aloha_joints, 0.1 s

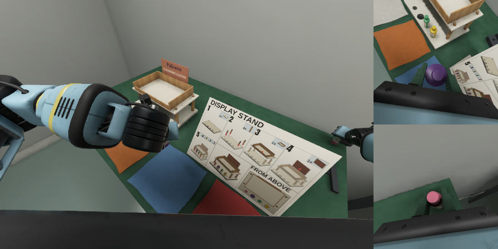R joints 86 58 -95 31 -103 23 -142, 568 -793 848, 52 -52 -68, -71 -71 0, 27. L joints 113 28 -92 133 58 -102 110, 425 94 1028, 58 9 -81, 14 -99 -1, 42. Torso joints 457. Base. Camera 162 2 1371, 67 1 -74, 2 -100 0
[1.970, 0.485, -1.601, 2.314, 1.015, -1.774, 1.916, 0.38, 1.500, 1.010, -1.664, 0.535, -1.796, 0.393, -2.479, 0.25, 0.457, 0.000, 0.000, 0.000]

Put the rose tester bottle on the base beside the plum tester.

[1.971, 0.485, -1.601, 2.316, 1.015, -1.775, 1.917, 0.25, 1.590, 1.122, -1.711, 0.742, -1.963, 0.462, -2.303, 0.12, 0.457, 0.000, 0.000, 0.000]
